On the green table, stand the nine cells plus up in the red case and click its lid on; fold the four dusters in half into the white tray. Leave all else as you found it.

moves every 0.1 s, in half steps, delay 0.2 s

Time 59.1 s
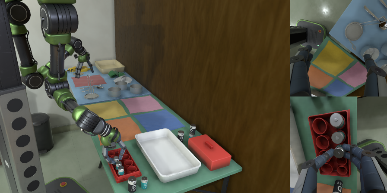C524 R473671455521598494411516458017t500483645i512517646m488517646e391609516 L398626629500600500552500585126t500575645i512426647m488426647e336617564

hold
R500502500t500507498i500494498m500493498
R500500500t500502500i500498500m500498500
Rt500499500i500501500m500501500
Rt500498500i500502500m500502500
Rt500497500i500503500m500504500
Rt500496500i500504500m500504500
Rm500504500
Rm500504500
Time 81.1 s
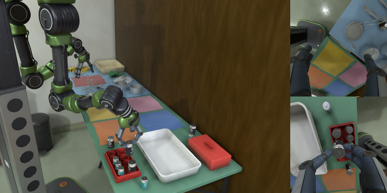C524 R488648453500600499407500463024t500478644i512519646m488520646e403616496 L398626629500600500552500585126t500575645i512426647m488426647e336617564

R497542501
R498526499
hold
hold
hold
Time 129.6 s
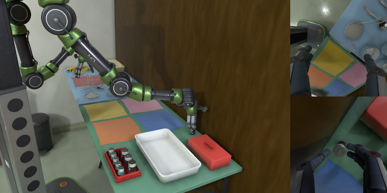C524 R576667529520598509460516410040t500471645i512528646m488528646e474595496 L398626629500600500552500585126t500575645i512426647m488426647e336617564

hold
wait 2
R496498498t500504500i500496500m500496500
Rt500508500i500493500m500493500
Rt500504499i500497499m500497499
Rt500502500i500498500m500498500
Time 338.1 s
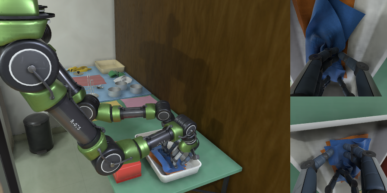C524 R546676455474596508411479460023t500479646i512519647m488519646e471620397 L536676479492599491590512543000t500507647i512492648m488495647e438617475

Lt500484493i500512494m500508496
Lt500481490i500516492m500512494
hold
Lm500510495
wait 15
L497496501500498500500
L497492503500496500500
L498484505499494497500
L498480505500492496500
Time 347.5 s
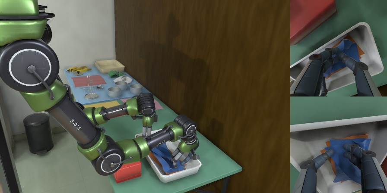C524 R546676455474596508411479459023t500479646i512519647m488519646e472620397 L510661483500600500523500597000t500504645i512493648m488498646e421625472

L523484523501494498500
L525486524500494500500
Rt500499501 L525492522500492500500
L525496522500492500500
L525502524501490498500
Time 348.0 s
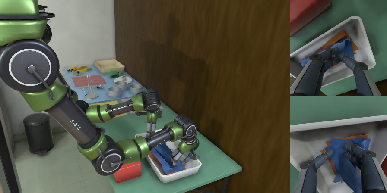C524 R546676455474596508411479460023t500479646i512519647m488519646e471620397 L516657488500600500518500598000t500504645i512493648m488498646e428622473

R497502501 L525506524501490498500
L525508524500488500500
R497500501t500498500 L525510522500488500500
L525510522500488500500
L525512524501488498500
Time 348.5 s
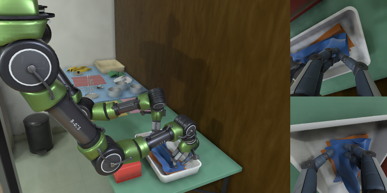C524 R546676455474596508411479460022t500480646i512519647m488519646e471620397 L521659493500600500511500599000t500504645i512493648m488498646e434619475

L525512524501490498500
L523514521500490500500
L522516520500490500500
L522518520500490500500
L522520520500490500500
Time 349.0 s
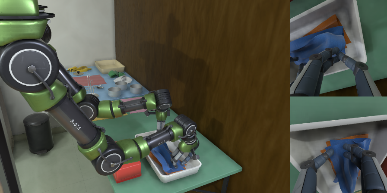C524 R546676455474596507411479460023t500479645i512519647m488519646e471620397 L526661497500600500504500600000t500504645i512493648m488498646e439617476

L520520520498492499500
L520520520498492499500
L520522520501492498500
L521524518501490498500
L519524517
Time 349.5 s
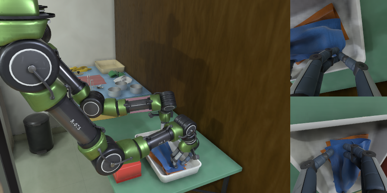C524 R546676455474596508411479460023t500479645i512519647m488519646e471620397 L531666502500600500497500600000t500504645i512493648m488498646e444613478

L518526514500492500500
L514522513
L510520511500496500500
L508514508
L504510506500498500500
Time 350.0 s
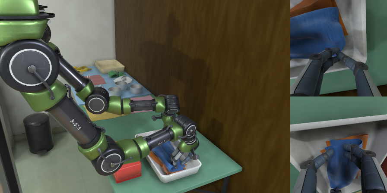C524 R546676455474596508411479460023t500479645i512519647m488519646e471620397 L535671505500600500492500600000t500504645i512493648m488498646e450609480

hold
hold
R498500499
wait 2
L496498498
L493498497
L490496493
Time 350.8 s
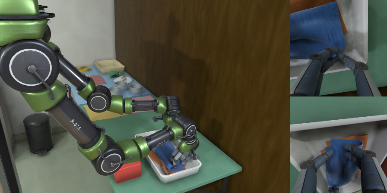C524 R546676455474596508411479460023t500479645i512519647m488519646e471620397 L536673506500600500491500600000t500504645i512493648m488498646e452607480

L486496492501502498500
L484496491
L484498491500504500500
L486496492
L488496493
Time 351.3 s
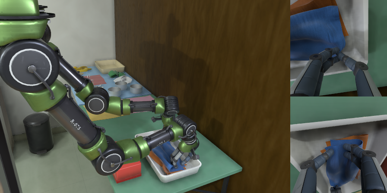C524 R546676455474596508411479460023t500479645i512519647m488519646e471620397 L534673505501600500492500600000t500504645i512493648m488498646e449609480

L492498494500502500500
L493498495
hold
hold
hold
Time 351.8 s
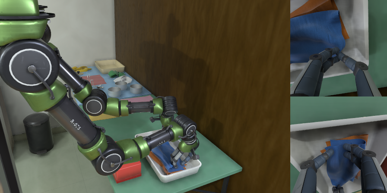C524 R546676455474596508411479460023t500479645i512519647m488519646e471620397 L532672503500600500493500600000t500504645i512493648m488498646e447611479

hold
Lt500484492i500515493
Lt500492495i500509495m500503497
Lt500506499i500496498m500491500
Lt500514500i500489499m500484501
Lt500517501i500486500m500482502
Lt500515501i500488500
Lt500507500i500494500m500494500
Lt500502500i500498500m500498500
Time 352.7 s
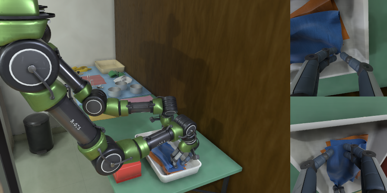C524 R546676455474596508411479460023t500479645i512519647m488519646e471620397 L532672503500600500493500600013t500515645i512485647m488486646e447611479

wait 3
L498494499
Rt500499501 L496488498
L495478498
L493474495500502500500
Rt500499500 L492472492500510500500
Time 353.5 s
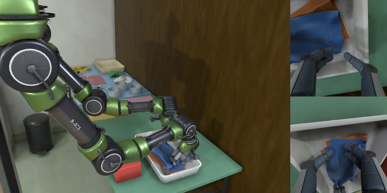C524 R546676455474596508411479460023t500479646i512519647m488519646e471620397 L532671503500600500493500600025t500522645i512479647m488480647e446611479

L491474490500520500500
L491474490500526500500
L490476489500530500500
L490476489500530500500
L489478486500532500500
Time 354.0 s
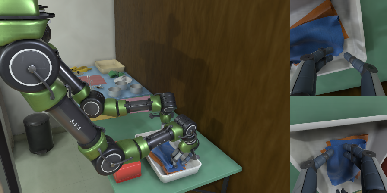C524 R546676455474596508411479460023t500480645i512519647m488519646e471620397 L531666501501600500504500600025t500522645i512479647m488480647e443614478

L490476487500532500500
L490478487502532501500
L491480490502528501500
L493484490500524500500
L492488492500516500500
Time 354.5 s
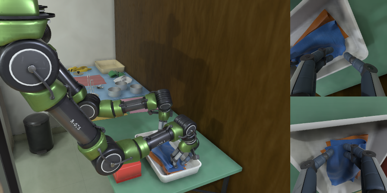C524 R546676455474596508411479460023t500479645i512519647m488519646e471620397 L529662499500600500524500597025t500522645i512479647m488480647e439617477

L496490494500512500500
hold
hold
hold
hold
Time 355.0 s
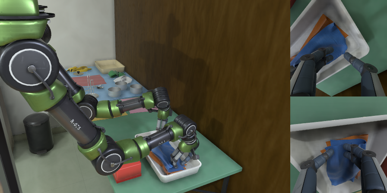C524 R546676455474596508411479460023t500479645i512519647m488519646e471620397 L529660498500600501536499593025t500522645i512479647m488480647e437618477

R498492499t500490500i500508500m500508500 L499498502498506499500t500507500i500493500m500493500
R498484499t500488500 L502496505498514499500
R498470499t500488500 L507496510500524500500
R499460502t500495500 L511494514500532500500i500498500
R502456501499498497500t500501500 L513492515500536500500
R505456502500498496500t500504500 L515492515498538499500
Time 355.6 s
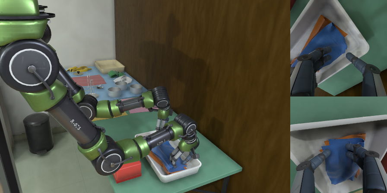C524 R546674455474596507411479460040t500469646i512526647m488526646e471620397 L529659498500600500542500591038t500528645i512473647m488474647e436618477

R513458506498498490500 L515492515498538499500
R518460510496500485500 L515492515500538500500
R523464512494500480500 L515492515500538500500
R526466511493500477500 L513492515500540500500
R528468510493500477500 L513492515498540499500
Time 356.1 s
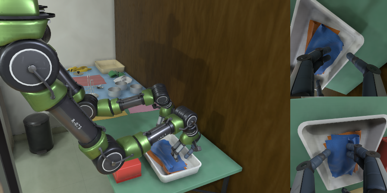C524 R549665456480598506410484459039t500471646i512527647m488527646e472619399 L533658502499600500567501575039t500529645i512473647m488473647e437618480

R529470513493500477500 L515492515498540499500
R531472514494500480500 L515492515498538499500
R533478514495500482500 L515492515500538500500
R535484515 L519494517500532500500
R537490516 L525496518500526500500
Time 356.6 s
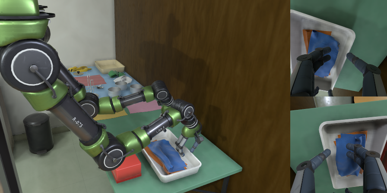C524 R555659459495600501409496460039t500471646i512527647m488527646e473618401 L536657505499600499585502553039t500529645i512473647m488473647e438617483

R538494517 L533500519
R540496518 L538502519498508499500
R535498515 L537504516
R529498513 L531502514
R520498509 L522500510
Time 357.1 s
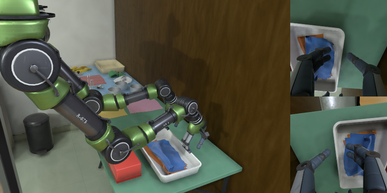C524 R564657462498600500409498460039t500471646i512527647m488527646e479613406 L543657509498600499592502540039t500529645i512473647m488473647e444613485

R513498506 L515500506
R507498503
hold
hold
hold
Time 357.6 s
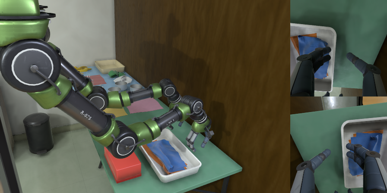C524 R567657464498600500409498460039t500471646i512527647m488527646e482611407 L547657511499600498592502540039t500529645i512473647m488473647e447610486

L498498499 B500501500
B500504500
B500510500
B500518500
B500526500
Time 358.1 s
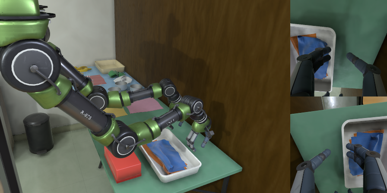C524 R567657465498600500408499460039t500471646i512527647m488527646e481611408 L547657511499600499592502540039t500529645i512473647m488473647e447610487

B500533500
B500539500
B500545500
B500551500
B500556500
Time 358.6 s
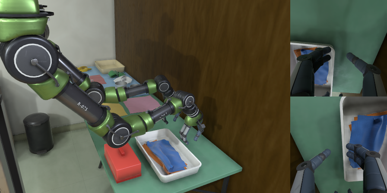C524 R561657480498600500409499460039t500471646i512527647m488527646e476611421 L540657526499600499592502540039t500529645i512473647m488473647e441610500

B500560500
B500564500
B499568500
B499571500
B500572500
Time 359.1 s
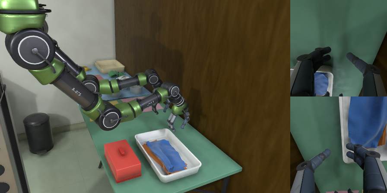C524 R548657508498600500408499460039t500471646i512527647m488527646e463611448 L528657555499600499592502540039t500529645i512473647m488473647e429610528

B500573500
B500573501
B500572500
B500571500
B500569500
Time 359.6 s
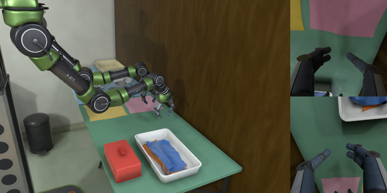C524 R530657548499600500409499460039t500471646i512527647m488527646e445611490 L510657594499600498592502540039t500529645i512473647m488473647e410610570

B500566500
B500562500
B499557500
B499552500
B500547500
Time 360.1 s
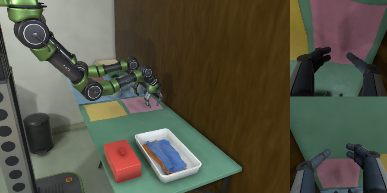C524 R517657577499600500409499460039t500471646i512527647m488527646e433611516 L497657623499600498592502540039t500529645i512473647m488473647e398610596

B500541500
B500535500
B500528500
B500520500
B500513500
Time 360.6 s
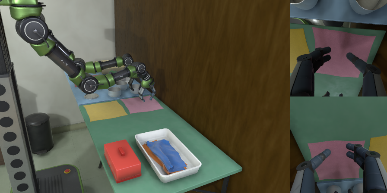C524 R508657597499600500409499460039t500471646i512527647m488527646e423611538 L488657644499600498592502540039t500529645i512473647m488473647e389610618

hold
hold
hold
R499498497
hold
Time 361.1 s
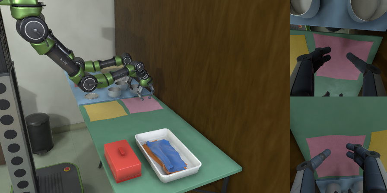C524 R507657601499600500409499460039t500471646i512527647m488527646e421611544 L486657647499600498592502540039t500529645i512473647m488473647e386610623

hold
hold
hold
hold
R498508499 L498508499
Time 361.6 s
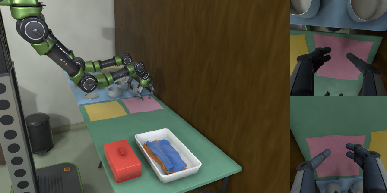C524 R507657601499600500409499460039t500471646i512527647m488527646e421611544 L486657647499600498592502540039t500529645i512473647m488473647e386610623

R498518499 L500518500
R498534499 L501534503
R499544502 L505544504
R500552500 L505552502
R499554502 L505554502
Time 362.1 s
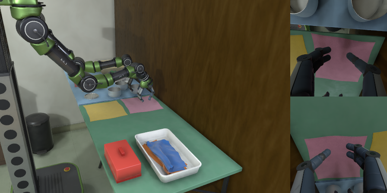C524 R507662601498600500409498460039t500471646i512527647m488527646e421611544 L487662648498600498592502540039t500529645i512473647m488473647e386610623

R500556500 L505554502503500499500
R499554502 L505552502
R499548502 L504548502
R497538501 L504540502
R498528499 L501530503
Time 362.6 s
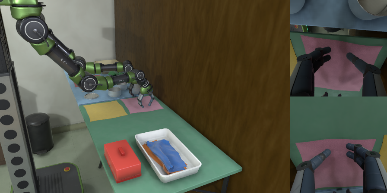C524 R507673601498600500408498460039t500471646i512527647m488527646e421610544 L488673648499600499592502540039t500529645i512473647m488473647e388608624

R498518499 L501520503
R498510499
hold
hold
hold
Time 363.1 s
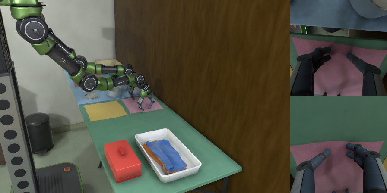C524 R507678601498600500409498460039t500471646i512527647m488527646e422610544 L489678649499600499592501540039t500529645i512473647m488473647e390607624

hold
hold
R499498497 L497498497
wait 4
R498500499 L498500499
R498502499 L498502499
R498504499 L498504499
R496504498 L498506499
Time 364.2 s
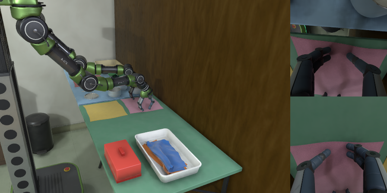C524 R507678601499600500409499460039t500471646i512527647m488527646e422610544 L489678649499600499592501540039t500529645i512473647m488473647e390607624

R496506498
hold
hold
hold
hold
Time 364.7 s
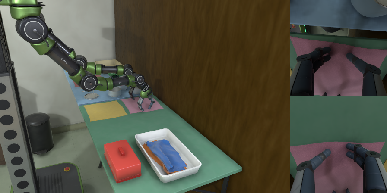C524 R507678601499600500408499460039t500471645i512527647m488527646e422609545 L489678649499600500592501540039t500528645i512472647m488472647e390607624

Rt500505500i500495500m500496500 Lt500496501i500505500m500505500
hold
Lt500496500m500505500
Rt500499500i500494500m500496501 Lt500494500i500505500m500505500
Rt500499500m500496501 Lt500494500i500505500m500505500
Ri500494500m500496501 Lt500499500i500505500m500505500
R496504498i500494500m500494500 L493508497i500506500m500505500
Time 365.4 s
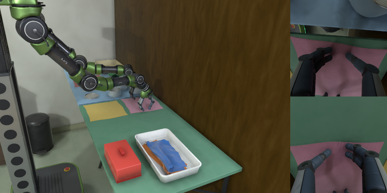C524 R508678601499600500408499460034t500472646i512525647m488522647e422609545 L490678649500600500592500540031t500525646i512476647m488478647e390607624

Ri500498500m500494500 Li500506500m500505500
Ri500499499m500493499 Li500506500m500505500
Rm500494499 Li500506500m500505500
R498506499m500494500 Li500502500m500505500
Rm500495500 L496506498i500501499m500506500
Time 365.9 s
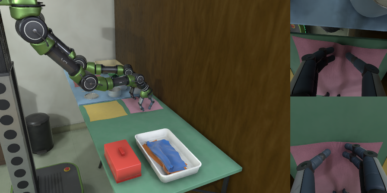C524 R507678601499600500408499460031t500471646i512524647m488515647e422609545 L489678649499600500592501540026t500526646i512481647m488486647e390607624

Rm500495500 Lm500506500
Rm500494500 Lm500506499
Rm500494500 Lm500506500
Rm500498499 Lm500505500
Rt500509498i500493499m500493497 L496506498m500505500
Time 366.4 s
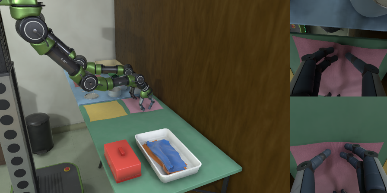C524 R507678601499600500408499460027t500472645i512523646m488509647e422609545 L489678649499600500592501540022t500526646i512481647m488493647e390607624

Rt500518494i500487496m500487493 Lt500494498i500504499m500503498
Rt500523492i500484494m500484492 L496508498t500486496i500511497m500508496
Rt500519493i500486495m500487494 Lt500479492i500516494m500513492
R498500499i500490497m500492497 L495504498t500481492i500517494m500513493
R498502499t500508498i500494499m500491497 Lt500486494i500513495m500512494
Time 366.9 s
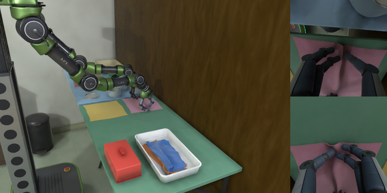C524 R507679601499600500409499460002t500486641i512513644m488497642e422609545 L489678649499600500592501540014t500522644i512482646m488499645e390607624

Li500507498
R498502499t500508497i500495499m500490496 L496502500
R496502498t500509496i500495499m500489495 L496504500i500506498m500513494
R498504499t500510496 Lt500486495
hold
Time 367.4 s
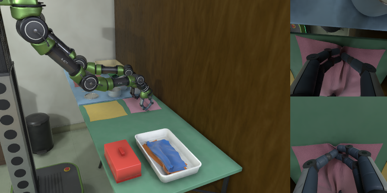C524 R507679601499600500409499460000t500490641i512504642m488495643e422609545 L489679648499600500592501540000t500514642i512495643m488502644e390607624

Ri500495498 L498506499
Rt500511496 Li500507497m500514493
R499506497 Lt500486494
hold
Rt500511495i500494498 L496506500
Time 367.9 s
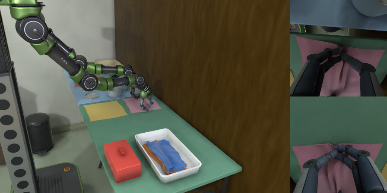C524 R507679601499600500409499460000t500491642i512504642m488495643e422609545 L489679648499600500592501540000t500514643i512495643m488501645e390606624

hold
R496506498 Lt500485494
hold
hold
hold
hold
R497504497
hold
hold
R496506498 L496504498
hold
L496506500
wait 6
R498502499 L496502498
R498498499 L496498498
R498490499 L496492498
R496484498498502499500 L496484498
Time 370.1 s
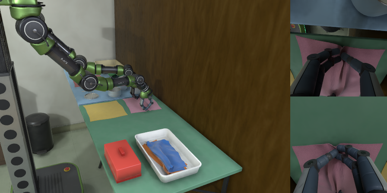C524 R507679601499600500409499460000t500491642i512504643m488495643e422609545 L489679648499600499592501540000t500514643i512495643m488501645e390607624

R496478498 L496478498m500515493
R498474499 L498474499i500507497
R497474501 L498474499
R497474501i500493497 L499476497499500502500t500485493
R497478501 L499478497
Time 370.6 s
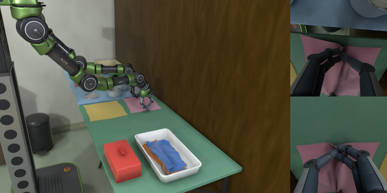C524 R507675601499600499408499460000t500491642i512504643m488495643e421610545 L489675648499600499592501540000t500514643i512496643m488501646e389608624

R500482500 L501480498
R498488499499500502500t500512495 L498486499
R498490499 L498490499
hold
hold
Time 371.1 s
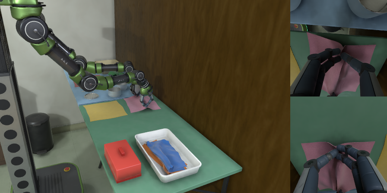C524 R507672602498600499408498460000t500491642i512504643m488495644e421610545 L489672648498600499592502540000t500514643i512496643m488501646e389607624

hold
hold
R500490500t500512494 L498490499
R500482500 L498482499
R502472501 L496472498
R502464501501500498500 L496464498
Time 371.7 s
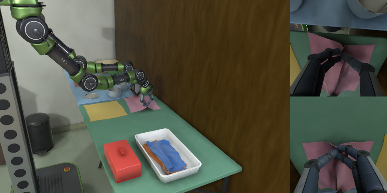C524 R507671602498600499408498460000t500491642i512504643m488495644e422610545 L489671648498600499592502540000t500514643i512496643m488501646e389607624

R502458501 L496460498
R502456501 L496456498501500498500
R504456502 L496456498
R505456502 L498456499
R505456502 L500458500
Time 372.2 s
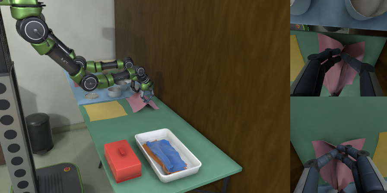C524 R508664602499600499408499460000t500491642i512504643m488495644e422609545 L489664648499600499592502540000t500514643i512496643m488501646e389608624

R505456502 L502456501
R507458503 L504456502
R507458503 L504456502
R509458504 L505458502
R511458505 L507458503
